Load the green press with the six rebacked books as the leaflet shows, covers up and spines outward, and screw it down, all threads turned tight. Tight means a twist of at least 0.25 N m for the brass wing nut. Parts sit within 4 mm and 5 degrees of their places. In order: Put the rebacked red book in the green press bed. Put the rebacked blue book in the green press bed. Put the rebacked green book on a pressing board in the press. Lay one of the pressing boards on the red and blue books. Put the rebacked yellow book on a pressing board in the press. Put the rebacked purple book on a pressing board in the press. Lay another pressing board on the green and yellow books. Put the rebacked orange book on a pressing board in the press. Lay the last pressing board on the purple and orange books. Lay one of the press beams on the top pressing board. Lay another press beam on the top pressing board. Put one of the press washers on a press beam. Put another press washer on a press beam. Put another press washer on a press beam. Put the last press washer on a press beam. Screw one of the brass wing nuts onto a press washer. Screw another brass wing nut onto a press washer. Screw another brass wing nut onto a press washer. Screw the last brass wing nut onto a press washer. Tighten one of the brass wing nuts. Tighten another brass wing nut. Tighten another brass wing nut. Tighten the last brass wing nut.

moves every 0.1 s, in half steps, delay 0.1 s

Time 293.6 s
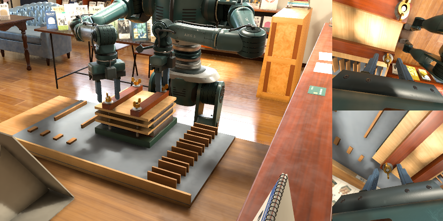C524 R453608514500600499582501557051e420563582 L497609543499600499532501595050e567558515

R501500502500380500500 L500500497501382502500
R501500502500382500500 L502500499502382499500e501508502
R500500500500380500500 L500500500502380499500
R500498500500380500500 L502500499500382500500
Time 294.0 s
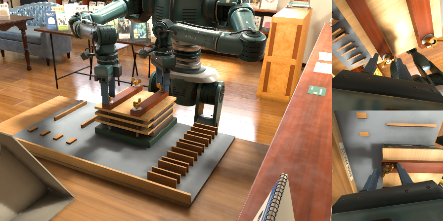C524 R453608514500600499510501599051e419560582 L497609543499600500450500587050e567561516

R501500502502382499500 L502500499500382500500
R501500502500380500500 L502500499500382500500
R498500501500380500500e494486502 L501500502500382500500
R498500501500380500500 L501500502500382500500e504512502
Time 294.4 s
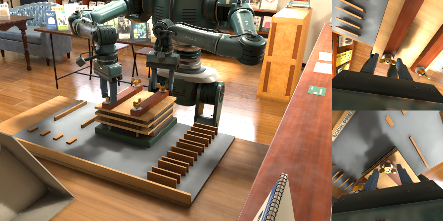C524 R453608514500600499431501572051e419559582 L497609543499600500402499519050e567565517

R498500501500382500500 L501500502500382500500
R500500500500380500500 L503500500500382500500
R499500498500388500460 L501502502500390500460
R500500500500428500460 L500500500500428500460
